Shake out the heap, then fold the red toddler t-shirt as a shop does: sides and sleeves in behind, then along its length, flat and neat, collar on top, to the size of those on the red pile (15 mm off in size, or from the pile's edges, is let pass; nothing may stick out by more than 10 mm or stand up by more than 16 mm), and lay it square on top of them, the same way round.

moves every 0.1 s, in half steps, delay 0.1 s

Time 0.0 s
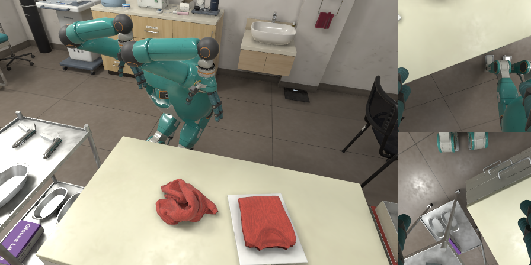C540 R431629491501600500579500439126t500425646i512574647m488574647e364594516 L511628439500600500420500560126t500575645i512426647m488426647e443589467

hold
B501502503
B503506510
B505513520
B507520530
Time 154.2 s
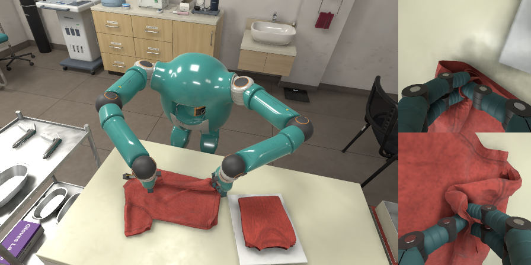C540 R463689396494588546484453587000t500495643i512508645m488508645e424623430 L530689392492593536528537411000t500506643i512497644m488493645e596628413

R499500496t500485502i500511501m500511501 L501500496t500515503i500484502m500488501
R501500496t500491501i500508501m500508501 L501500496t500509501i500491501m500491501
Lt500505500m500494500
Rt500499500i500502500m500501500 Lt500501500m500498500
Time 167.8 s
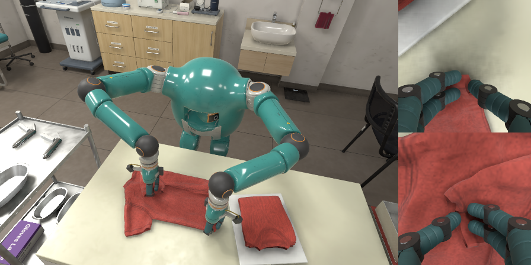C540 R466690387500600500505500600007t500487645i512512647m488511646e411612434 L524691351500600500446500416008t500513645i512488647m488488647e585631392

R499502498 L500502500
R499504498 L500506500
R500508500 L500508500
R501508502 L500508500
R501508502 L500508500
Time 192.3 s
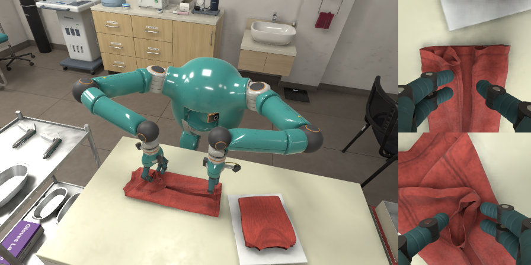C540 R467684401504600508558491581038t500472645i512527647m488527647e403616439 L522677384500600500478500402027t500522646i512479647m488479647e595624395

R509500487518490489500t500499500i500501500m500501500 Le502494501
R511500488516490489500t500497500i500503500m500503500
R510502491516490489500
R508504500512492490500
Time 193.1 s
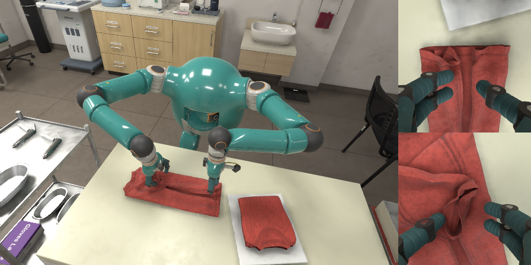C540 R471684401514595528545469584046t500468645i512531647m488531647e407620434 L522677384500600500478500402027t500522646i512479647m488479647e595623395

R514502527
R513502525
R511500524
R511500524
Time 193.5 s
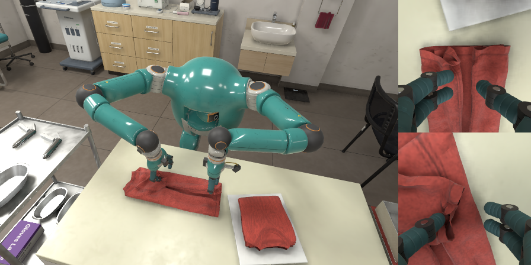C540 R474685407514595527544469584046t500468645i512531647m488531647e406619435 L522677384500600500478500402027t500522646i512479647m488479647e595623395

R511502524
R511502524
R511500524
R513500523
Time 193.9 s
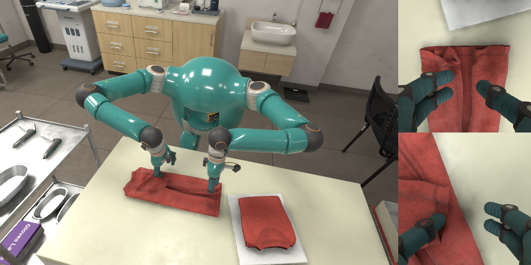C540 R477685412514595527545469584046t500468645i512531647m488531647e406619436 L522677384500600500478500402027t500522646i512479647m488479647e595623395

R513500523
R509500516
R502500508
hold
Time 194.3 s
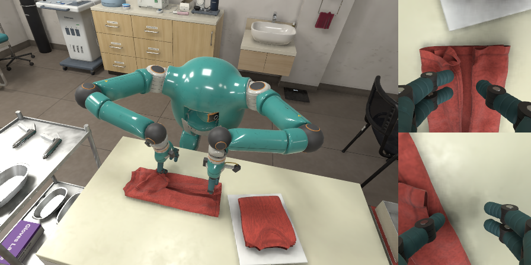C540 R479685417514595528545469584046t500468645i512531647m488531647e406619436 L522677384500600500478500402027t500522646i512479647m488479647e595623395

hold
R499496498498500501500t500501500i500499500m500499500 L499502502t500499500i500501500m500501500
R491482492487500506500t500502499i500497499m500497499 L493506512t500497499i500502499m500502499
R482470487476500511500t500510498i500491498m500491498 L486512525498502501500t500491497i500507498m500507498
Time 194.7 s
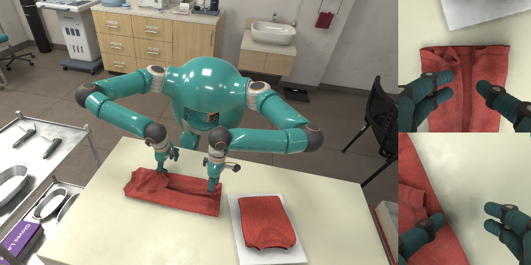C540 R479685417514595527545469584046t500468645i512531647m488531647e405618436 L522677384500600500478500402026t500522646i512479647m488479647e595623395

R472476483475500513500t500504500i500495500m500495500 L482516530t500495500i500505500m500505500
R467488478479500512500t500506501i500493501m500493501 L479520529t500497501
R461498474482500509500t500502501i500497501m500497501 L479522527t500498502i500503501m500503501
R461502474484500509500t500504501i500495500m500495500 L480522526t500497500i500504500m500504500
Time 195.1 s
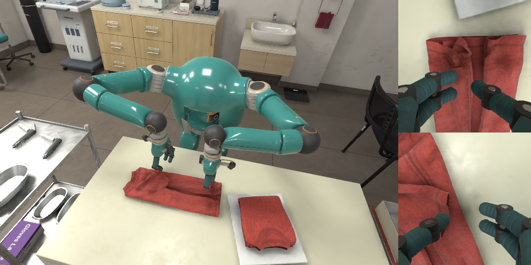C540 R473680413505599510546488588033t500474645i512525646m488524647e403613440 L518681390500600499477499403015t500516645i512484646m488484646e593625394

R474506482488500508500t500504500i500494500m500494500 L485522521t500493497i500505498m500505498
R487514491491500505500t500505500 L491524513t500498500i500502500m500502500
R495534495t500505500i500496500m500496500 L496524507t500495499i500503499m500503499
R497546497t500506498i500495498m500495498 L499522504t500491497i500507498m500507498
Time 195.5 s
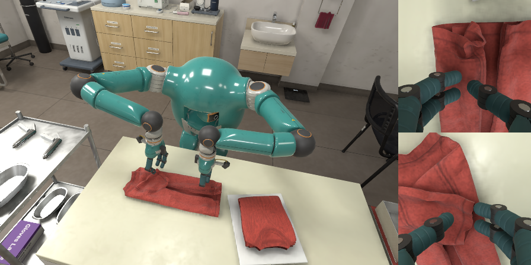C540 R467682408500600500547500588022t500479645i512518647m488518647e401613442 L515686395500600500477500403006t500511644i512489646m488488646e589628393

R499532498t500502500i500499500m500499500 L501514502t500502501i500499501m500500501
Rt500504499i500496499m500496499 L500504500
Rt500498501i500501501m500501501
R501500502t500499501
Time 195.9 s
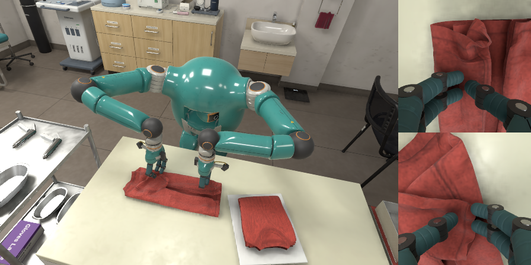C540 R467688408500600500547500588014t500484645i512515646m488515646e401616441 L515689395500600500477500403004t500510645i512490646m488490646e589630393

Lm500499500
hold
R500502500
R500506500
R500508500
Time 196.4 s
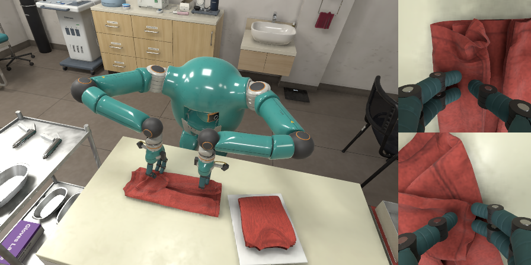C540 R467688408500600500547500588016t500483646i512516647m488516647e401616441 L515689395500600500477500403008t500513645i512488647m488488647e589629393

R500508500
R500508500
R500506500
R500506500
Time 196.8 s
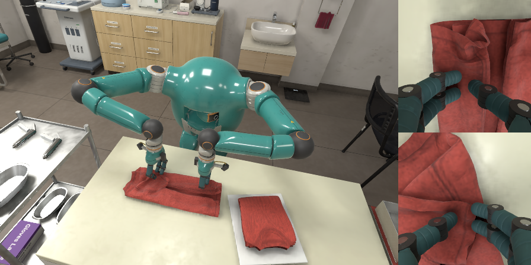C540 R467690408500600500547500588016t500483646i512516647m488516647e401617441 L515689395500600500477500403008t500513645i512488647m488488647e589629393

R500508500
R500508500
R500508500
hold
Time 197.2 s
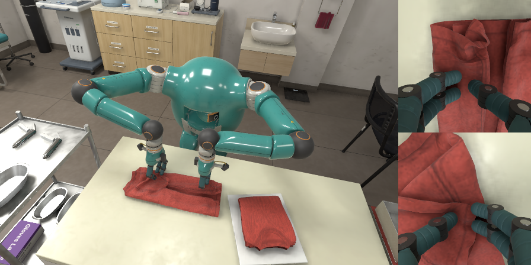C540 R467691408500600500547500588015t500483646i512516647m488516647e401618441 L515689395500600500477500403008t500513645i512488647m488488647e589629393

hold
Rm500501500
hold
Ri500501500
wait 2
L509504495
L521506492
L524504491
L523502492
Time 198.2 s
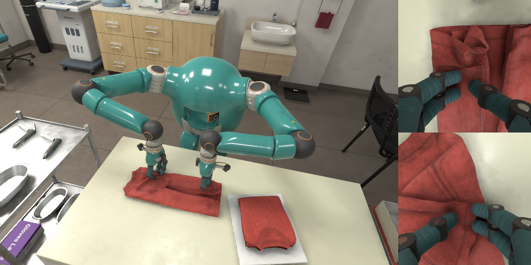C540 R467691408500600500547500588016t500483645i512516646m488516646e401618441 L517689394500600500477500403008t500513645i512488647m488488647e591630394

L524502489
Ri500501501 L524502489
Rt500499500 L524502489
Rm500501501 L522502490
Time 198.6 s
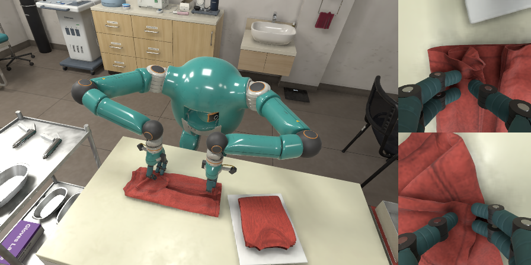C540 R467691408500600500547500588016t500483645i512516646m488516646e401618441 L522690392500600500477500403008t500513645i512488647m488488647e597630395

L521500488
L523500487
L525500485
L523502485
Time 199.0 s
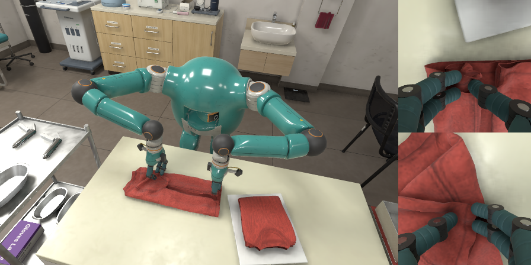C540 R467691408500600500547500588016t500483645i512516646m488516647e401618441 L528690390500600500477500403008t500513645i512488647m488488647e602629397

L523502485
L523500485
L521498486
Rt500499501 L518498489
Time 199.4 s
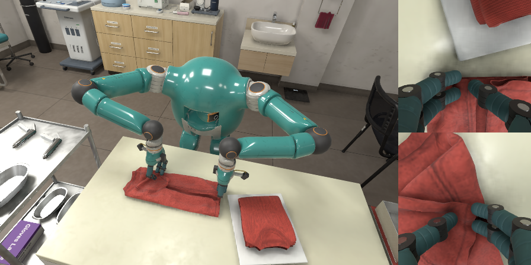C540 R467691408500600500547500588016t500483645i512516646m488516647e401618441 L533690387500600500477500403008t500513645i512488647m488488647e606629399

L514490490
L510480493
L505476495
L501476498e498482501
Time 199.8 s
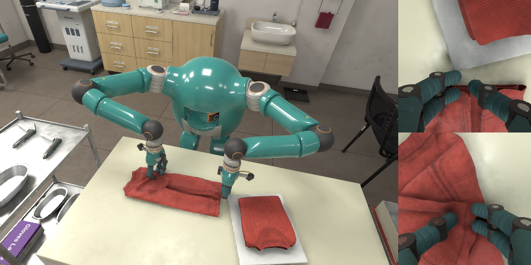C540 R467691408500600500547500588016t500483645i512516647m488516647e401618441 L536687385500600500477500403008t500513645i512488647m488488647e609627400

L496478501
L491478505
L485478506
R500506500 L484480509
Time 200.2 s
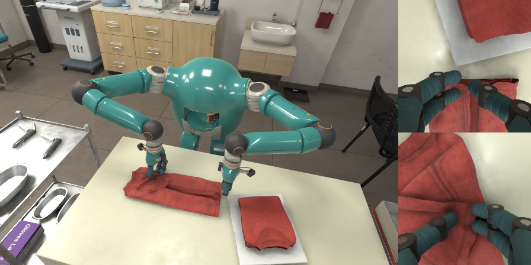C540 R467691408500600500547500588016t500483646i512516647m488516647e401618441 L535682385500600500477499403008t500513645i512488647m488488647e608624400

L489488505
hold
R500508500
hold
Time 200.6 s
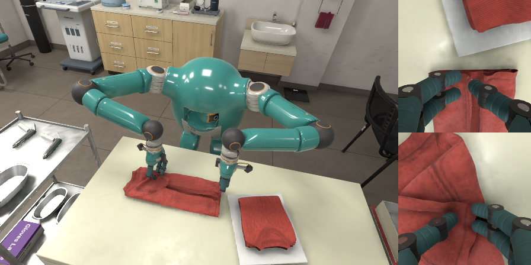C540 R467691408500600500547500588016t500483646i512516647m488516647e401618441 L533679386500600500477500403008t500513645i512488647m488488647e606623399

hold
L473502493
L447502488
L435500485
Rm500501500 L435500485
